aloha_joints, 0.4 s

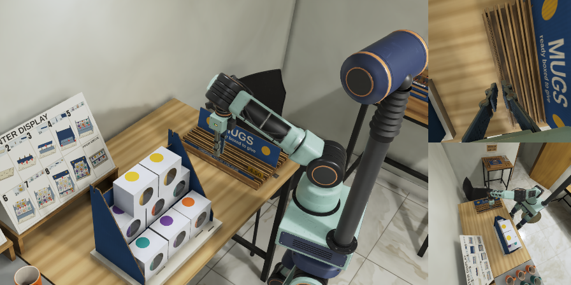R joints -7 64 -56 101 65 55 114, 454 -267 62, 0 1 -100, -20 -98 -1, 13. Torso joints 443. Base. Camera -36 1201 1388, 25 -72 -64, -91 -40 9
[-0.119, 1.111, -0.975, 1.761, 1.141, 0.964, 1.983, 0.10, 0.443, 0.000, 0.000, 0.000]

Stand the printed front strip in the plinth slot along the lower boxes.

[-0.101, 1.138, -0.949, 1.754, 1.176, 0.936, 1.996, 0.10, 0.443, 0.000, 0.000, 0.000]
